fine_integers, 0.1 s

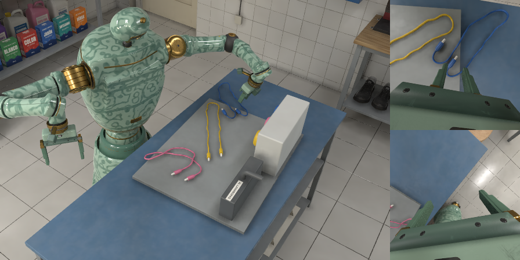R 418 -429 986, 19 -6 -98, -34 -94 -1, 110. L 378 476 864, -35 -8 -93, -20 98 -1, 35. Base. Camera 1523 -708 2057, -59 47 -65, 59 81 4
41765,-42936,98611,30540,-5318,3122,11000,37787,47636,86371,2781,-27612,616,3454,0,0,0

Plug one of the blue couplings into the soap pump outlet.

41760,-42938,98611,30542,-5318,3123,11000,37599,47222,86222,362,-27639,172,3454,10,1,0
